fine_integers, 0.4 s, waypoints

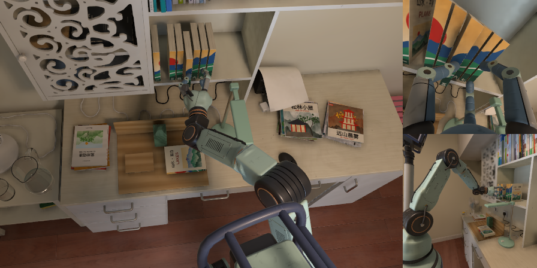R 668 42 434, 92 -38 -13, -38 -92 1, 45, tips 0 -31 147, 26 15 147, -26 15 146. Base. Camera 33 375 1457, 38 -23 -90, -37 -92 8
66756,4210,43421,21459,-4162,18700,4488,0,-3082,14677,2609,1466,14672,-2642,1538,14648,0,0,0

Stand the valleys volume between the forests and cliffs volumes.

70321,3140,43385,21450,-4177,18685,4494,0,-3065,14673,2645,1477,14681,-2588,1537,14652,-14,-4,3
